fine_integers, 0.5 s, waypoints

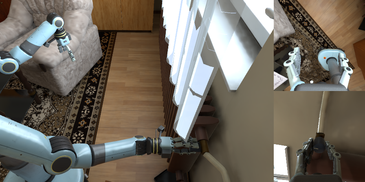R 591 -626 765, 71 -71 0, -17 -17 -97, 37. L 501 241 791, 0 0 -100, 0 -100 0, 104. Camera 207 -708 1493, 44 49 -76, 73 -68 -1
59148,-62620,76471,-9745,17297,-19131,3702,50116,24110,79052,-31413,-25,17,10400

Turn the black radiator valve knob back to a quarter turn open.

59070,-62627,76498,-13867,16296,-21374,0,50085,24144,79064,-31419,-24,5,10400
